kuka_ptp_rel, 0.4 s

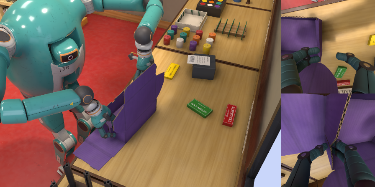R joints 80 63 -73 113 68 -60 -21, 500 -132 40, 30 25 -92, -8 97 24, 0, tips 0 -8 145, 12 6 146, -12 7 146. L joints 92 54 -68 104 86 -90 -21, 482 128 117, 8 1 -100, 1 100 1, 37, tips 0 27 130, 12 -27 132, -12 -27 131. Torso joints 458. Base. Camera 1012 -659 933, -43 59 -68, 82 58 -1

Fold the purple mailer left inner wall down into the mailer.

R: GRIP(46.0)
R: SET_thumb({thumb_x 0.0, thumb_y -45.5, thumb_z 9.3})
R: SET_index({index_x 0.0, index_y 44.6, index_z 11.4})
R: SET_middle({middle_x 0.0, middle_y 39.3, middle_z 9.7})
L: GRIP(36.4)
L: SET_index({index_x 0.0, index_y 1.2, index_z -0.3})
